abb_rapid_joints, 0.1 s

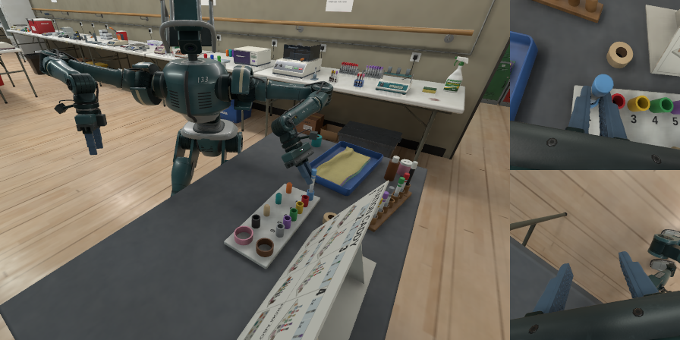R joints 127 57 -117 117 -79 80 -54, 428 -243 913, 18 0 -98, -92 -35 -17, 60. L joints 60 90 -68 124 44 -84 93, 407 495 830, 38 52 -76, 80 -60 -1, 12. Torso joints 256. Base. Camera 1140 371 1333, -83 -8 -55, -10 99 1
T_ROB_R: MoveAbsJ [126.9,56.7,-117.2,117.2,-79.0,79.6,-54.4], vmax, fine, tool0;
T_ROB_R: g_MoveTo 60.1;
T_ROB_L: MoveAbsJ [59.7,89.7,-68.4,124.0,44.2,-83.6,93.0], vmax, fine, tool0;
T_ROB_L: g_MoveTo 12.2;
Set_torso [256.1];
Set_base [0.0,0.0,0.0];

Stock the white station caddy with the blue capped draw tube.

T_ROB_L: MoveAbsJ [58.8,89.4,-69.1,123.7,43.1,-82.7,93.8], vmax, fine, tool0;
T_ROB_L: g_MoveTo 9.4;
